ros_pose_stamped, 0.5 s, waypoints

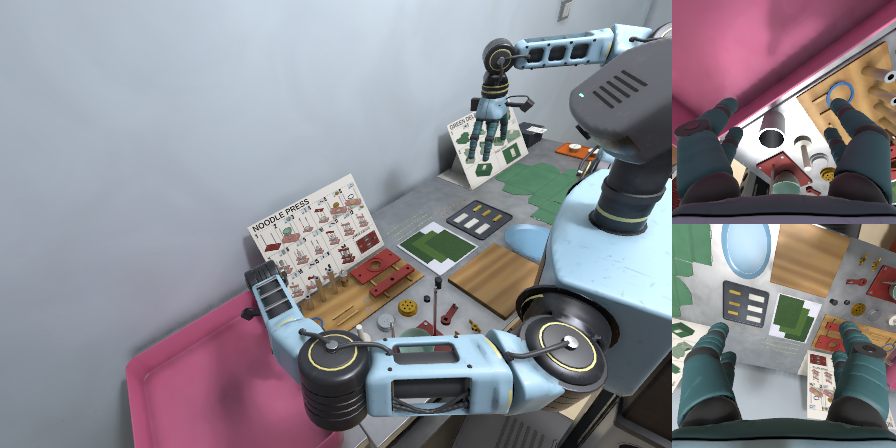R 352 -320 404, 0 0 -100, 0 100 0, 112, tips 19 -66 131, 19 66 131, -19 66 131, -19 -66 131. L 563 332 144, 0 0 -100, 63 -78 0, 96, tips 19 56 131, 19 -56 131, -19 -57 131, -19 56 131. Base. Camera 93 529 832, 59 -54 -61, -75 -63 -17
right_pose: {position: {x: 0.3517, y: -0.3201, z: 0.4039}, orientation: {x: 0.000, y: -1.000, z: 0.000, w: 0.002}}
right_gripper: {position: 0.1117}
right_thumb: {thumb_x: 0.0186, thumb_y: -0.0658, thumb_z: 0.1312}
right_index: {index_x: 0.0186, index_y: 0.0657, index_z: 0.1312}
right_middle: {middle_x: -0.0186, middle_y: 0.0657, middle_z: 0.1312}
right_ring: {ring_x: -0.0186, ring_y: -0.0657, ring_z: 0.1312}
left_pose: {position: {x: 0.5632, y: 0.3322, z: 0.1440}, orientation: {x: 0.942, y: 0.334, z: -0.002, w: 0.001}}
left_gripper: {position: 0.0961}
left_thumb: {thumb_x: 0.0190, thumb_y: 0.0563, thumb_z: 0.1310}
left_index: {index_x: 0.0186, index_y: -0.0560, index_z: 0.1309}
left_middle: {middle_x: -0.0186, middle_y: -0.0566, middle_z: 0.1310}
left_ring: {ring_x: -0.0186, ring_y: 0.0562, ring_z: 0.1311}
base: {forward: 0.0000, left: 0.0000, turn_left: 0.000}

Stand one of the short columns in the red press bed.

right_pose: {position: {x: 0.3488, y: -0.3198, z: 0.4039}, orientation: {x: 0.001, y: -1.000, z: 0.000, w: 0.000}}
left_pose: {position: {x: 0.5619, y: 0.3338, z: 0.1440}, orientation: {x: 0.943, y: 0.332, z: 0.002, w: 0.004}}
left_gripper: {position: 0.0964}
left_index: {index_x: 0.0186, index_y: -0.0559, index_z: 0.1309}
left_middle: {middle_x: -0.0186, middle_y: -0.0564, middle_z: 0.1310}
left_ring: {ring_x: -0.0186, ring_y: 0.0560, ring_z: 0.1311}
base: {forward: 0.0509, left: 0.0409, turn_left: 0.001}
